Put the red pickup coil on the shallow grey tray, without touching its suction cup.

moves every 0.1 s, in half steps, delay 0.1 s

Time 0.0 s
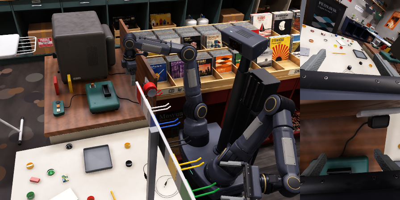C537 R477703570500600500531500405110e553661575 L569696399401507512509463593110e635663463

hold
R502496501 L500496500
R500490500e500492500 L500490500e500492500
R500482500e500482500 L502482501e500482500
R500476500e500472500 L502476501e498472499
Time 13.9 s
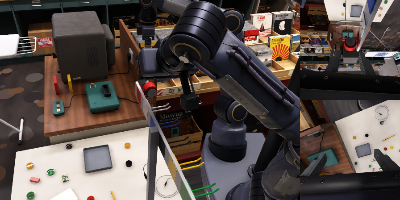C537 R500628506500600500505500400110e575586490 L503581380474574562405492470041e580586339

L504514506
L506508504
L510502505
L514500503
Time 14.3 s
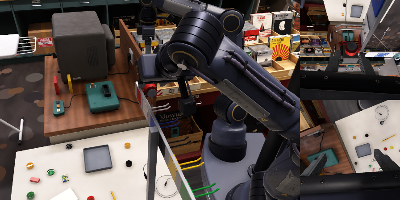C537 R500628506500600500505500400110e575586490 L503584381474574562405492470041e583586338

L516500503
L516502503
L512506499
L508510497
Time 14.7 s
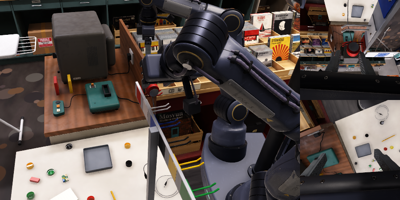C537 R500628506500600500505500400110e575586490 L505584382474574562405491470041e585586338

L505512492
L503512492
L502510494
L502506496
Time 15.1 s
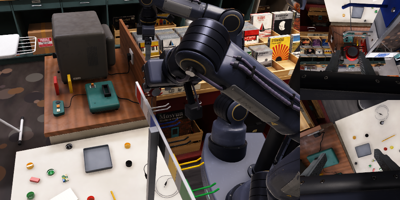C537 R500628506500600500505500400110e575586490 L506587381474574562405491470041e587586337

hold
hold
L502498498500500500492
hold
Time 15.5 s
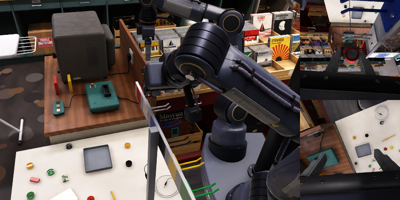C537 R500628506500600500505500400110e575586490 L506588381474574562405491470041e587586337

hold
hold
L502500500500500500492
hold
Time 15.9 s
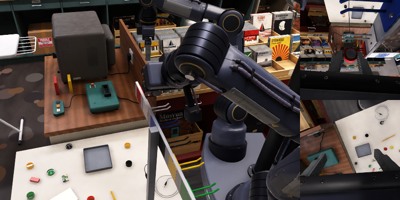C537 R500628506500600500505500400110e575586490 L506588381474574562405492470030e587586337

L502500500500500500492
hold
hold
hold
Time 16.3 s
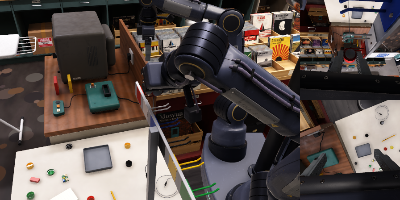C537 R500628506500600500505500400110e575586490 L506588381474574562405492470029e587586337

hold
L504498500
L508496501
L514492503
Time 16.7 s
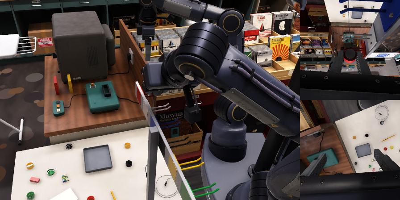C537 R500628506500600500505500400110e575586490 L506588381474574562405492470029e587586337

R504498500 L522490506500500502500
L527490508500502504500
L535492513498504506500
L541498519497506508500
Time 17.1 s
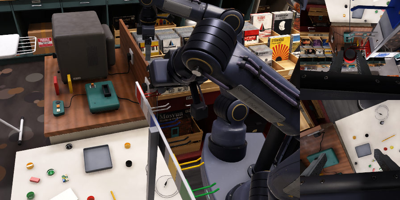C537 R500628506500600500505500400110e575586490 L510586382473574562405490471029e591586336

L544504526497508510500
L547512534495510514500
L551522542493512515500
L552534548490516519500
